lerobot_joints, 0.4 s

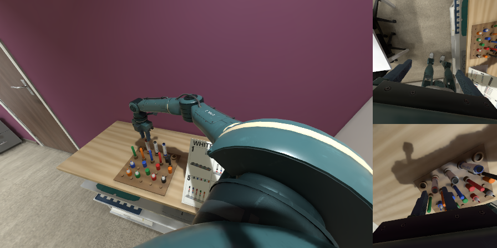R joints 79 36 -93 48 89 -77 96, 601 -347 134, 1 0 -100, -99 -12 -1, 36. L joints 125 38 -97 105 -60 98 -113, 393 140 443, 0 0 -100, 0 -100 0, 110. Torso joints 480. Base. Head -52 36. Camera 83 -69 624, 50 -64 -59, -79 -62 0
{"right_j1.pos": 79.4, "right_j2.pos": 35.7, "right_j3.pos": -92.5, "right_j4.pos": 48.3, "right_j5.pos": 89.4, "right_j6.pos": -77.3, "right_j7.pos": 96.1, "right_grip.pos": 33, "left_j1.pos": 125.0, "left_j2.pos": 38.3, "left_j3.pos": -96.6, "left_j4.pos": 104.7, "left_j5.pos": -59.6, "left_j6.pos": 97.8, "left_j7.pos": -113.0, "left_grip.pos": 100, "t1.pos": 480.2, "forward.pos": 0.0, "left.pos": 0.0, "turn_left.pos": 0.0, "pan.pos": -52.0, "tilt.pos": 36.0}

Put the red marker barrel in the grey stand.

{"right_j1.pos": 75.4, "right_j2.pos": 33.1, "right_j3.pos": -91.8, "right_j4.pos": 43.2, "right_j5.pos": 88.8, "right_j6.pos": -73.9, "right_j7.pos": 93.6, "right_grip.pos": 33, "left_j1.pos": 125.0, "left_j2.pos": 38.3, "left_j3.pos": -96.6, "left_j4.pos": 104.7, "left_j5.pos": -59.6, "left_j6.pos": 97.8, "left_j7.pos": -112.9, "left_grip.pos": 100, "t1.pos": 480.2, "forward.pos": 0.0, "left.pos": 0.1, "turn_left.pos": 0.0, "pan.pos": -52.0, "tilt.pos": 36.0}
